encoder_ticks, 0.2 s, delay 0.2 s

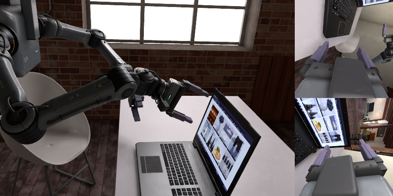R joints 42 48 -26 93 -36 -39 -17, 726 -364 343, 91 2 -42, 42 1 91, 94. L joints 73 36 -107 88 -5 19 155, 551 -10 150, 18 -89 -42, 8 -41 91, 94. Torso joints 423. Base. Camera 497 -1155 707, 8 92 -39, 100 -7 4
2528,2596,1750,3109,1635,1599,1853,94,2879,2461,836,3044,1991,2265,3815,94,423,0,0,2048

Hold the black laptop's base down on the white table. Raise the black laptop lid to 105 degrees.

done
